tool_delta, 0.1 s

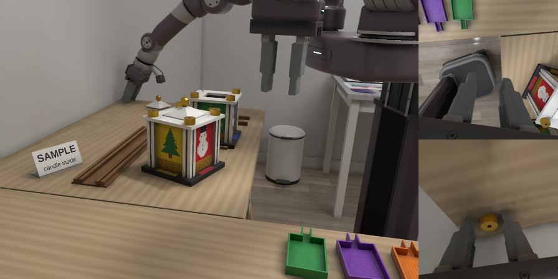R -284 296 1345, -42 90 13, -30 0 -95, 38. L 112 97 563, 0 100 0, -90 0 44, 32. Base. Camera 314, 1 32 95, 100 -3 0

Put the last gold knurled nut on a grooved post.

R501500500 L500500500 B500500500
